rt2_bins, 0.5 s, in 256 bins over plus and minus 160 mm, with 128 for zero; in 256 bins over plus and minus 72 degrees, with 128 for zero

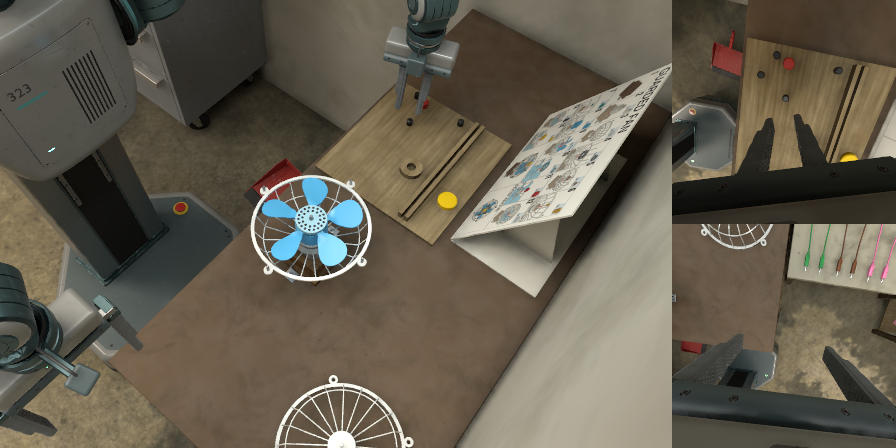R 508 -268 237, 0 0 -100, 0 -100 0, 128. L 492 499 99, -1 -1 -100, 94 34 -1, 32. Base. Camera 841 -210 952, -29 40 -87, 78 63 3

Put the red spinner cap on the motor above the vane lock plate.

0 128 128 128 128 128 128 0 122 180 112 128 128 153 191 128 128 128
